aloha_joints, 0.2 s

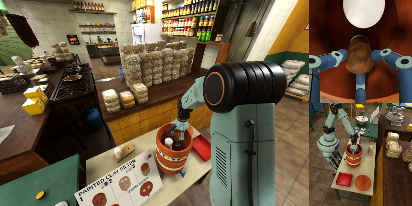R joints 20 19 114 3 41 -4, 403 -147 306, -1 0 -100, 95 -31 -1, 44, tips 0 -32 146, 24 15 146, -25 14 146. Torso joints 300. Base. Camera 52 176 889, 76 -31 -58, -38 -92 0
[0.346, 0.329, 1.994, 0.054, 0.724, -0.064, 0.31, 0.000, -0.032, 0.146, 0.024, 0.015, 0.146, -0.025, 0.014, 0.146, 0.300, 0.000, 0.000, 0.000]

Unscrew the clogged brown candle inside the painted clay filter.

[0.344, 0.330, 1.994, 0.050, 0.723, -0.528, 0.20, 0.000, -0.005, 0.135, -0.004, -0.006, 0.128, 0.006, -0.004, 0.127, 0.300, 0.000, 0.000, 0.000]
